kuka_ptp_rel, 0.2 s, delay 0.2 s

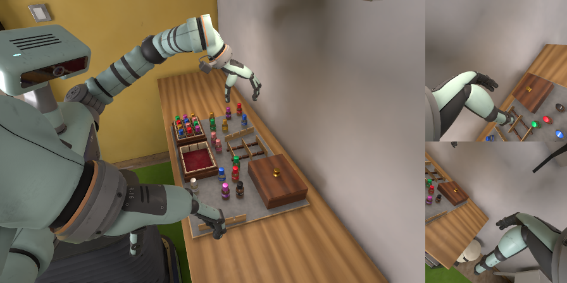R joints -36 101 101 109 150 -126 73, 336 -407 419, 0 0 -100, 100 0 0, 81, tips 13 -10 103, 18 89 104, 3 90 105. L joints 122 38 -68 77 113 -104 88, 573 -18 363, 0 0 -100, -98 20 0, 64, tips 13 -1 105, 18 -77 106, 3 -78 105. Torso joints 184. Base. Camera 360 -557 685, 16 75 -64, 96 -27 -7

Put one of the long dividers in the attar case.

R: PTP_REL {A1 0.00, A2 -0.04, A3 -0.02, A4 -0.01, A5 -0.01, A6 0.02, A7 -0.05}
L: PTP_REL {A1 -7.01, A2 4.01, A3 3.78, A4 2.65, A5 -1.71, A6 4.71, A7 -12.52}
L: GRIP(28.4)
L: SET_thumb({thumb_x -0.1, thumb_y -6.6, thumb_z 0.0})
L: SET_index({index_x 0.0, index_y 6.9, index_z 0.1})
L: SET_middle({middle_x 0.0, middle_y 7.4, middle_z 0.1})
